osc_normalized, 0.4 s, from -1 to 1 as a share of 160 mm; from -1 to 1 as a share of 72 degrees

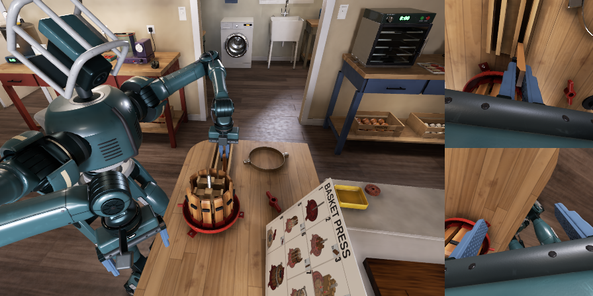R 385 -272 1003, 1 1 -100, -57 -82 -1, 106. L 396 212 933, 0 1 -100, 97 26 0, 11. Base. Camera 665 -440 1504, -31 73 -61, 93 38 -2

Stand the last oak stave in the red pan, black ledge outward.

[0.000, 0.000, 0.000, 0.000, 0.000, 0.000, -0.92, -0.106, -0.130, 0.169, 0.000, 0.000, 0.000, 1.00, 0.000, 0.000, 0.000]
